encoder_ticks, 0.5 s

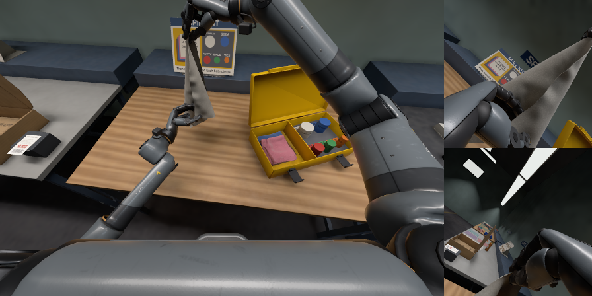R joints 69 38 -36 92 98 -44 -18, 633 98 493, 19 64 -75, 22 72 66, 0, tips 16 38 125, 24 50 125, 6 50 126, -14 43 56. L joints -2 31 -25 110 -11 -1 121, 579 104 249, 40 -92 -4, -91 -39 -11, 30, tips 17 -23 124, 26 -70 125, 6 -70 125, -13 -40 66. Torso joints 712. Base. Head 0 55. Camera 122 0 655, 57 0 -82, 0 -100 0
2838,2483,1641,3099,3161,1549,1849,0,16,38,125,24,50,125,6,50,126,-14,43,56,2020,2401,1762,3300,1922,2034,3429,30,17,-23,124,26,-70,125,6,-70,125,-13,-40,66,712,0,0,2048,2049,2675

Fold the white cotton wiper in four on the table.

2838,2483,1641,3099,3161,1549,1848,0,20,62,116,23,42,121,6,39,120,-13,43,56,2024,2389,1756,3298,1918,2028,3422,24,17,-28,124,26,-66,125,6,-67,125,-13,-40,66,712,0,0,2048,2049,2674
